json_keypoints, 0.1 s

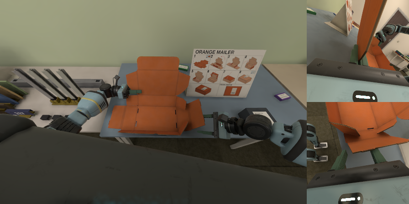R 416 -187 842, 23 65 -72, 93 7 36, 65. L 568 171 855, 15 -99 2, -93 -14 34, 3. Base. Head 10 55. Camera 168 13 1337, 57 10 -82, 18 -98 0
{"right": {"points": [388.0, -265.5, 928.2, 376.3, -189.9, 826.5, 455.5, -184.2, 857.2]}, "left": {"points": [549.2, 289.8, 853.3, 557.1, 169.6, 859.2, 578.2, 172.8, 851.5]}, "base": [0.0, 0.0, 0.000], "head": [0.180, 0.959]}

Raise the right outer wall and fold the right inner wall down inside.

{"right": {"points": [364.0, -244.9, 936.4, 356.1, -171.6, 829.1, 447.3, -168.0, 872.4]}, "left": {"points": [548.6, 289.6, 853.3, 559.0, 169.8, 858.3, 577.7, 172.8, 851.6]}, "base": [0.0, -0.1, 0.000]}
